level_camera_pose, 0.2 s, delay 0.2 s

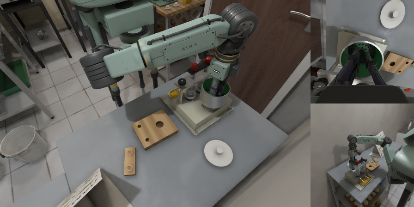R 188 455 407, 0 100 0, -66 0 -75, 11. Base. Camera 609, -4 78 62, 100 6 0
R547614352500600500434500425011 B500500500

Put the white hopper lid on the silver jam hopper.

R547614352499600501434500425022
